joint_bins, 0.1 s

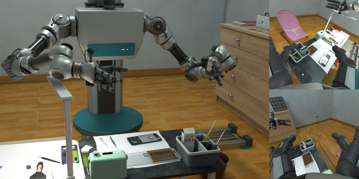R joints 58 39 -50 98 112 -33 52, 704 -71 408, 36 93 -7, 93 -36 -6, 100, tips 0 -61 145, 23 102 129, 0 57 147, -23 102 129. L joints 0 40 21 108 -80 69 -132, 522 342 340, 60 -75 -28, -74 -66 16, 99, tips 0 61 145, 23 -102 129, 0 -56 147, -23 -102 129. Torso joints 309. Camera 1861 -316 748, -92 24 -32, 24 97 2

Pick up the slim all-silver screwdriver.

128 128 128 128 128 128 128 169 128 131 128 128 128 128 128 124 128 128 128 128 129 129 118 138 109 125 152 168 128 126 128 128 128 128 128 131 128 128 128 128 128
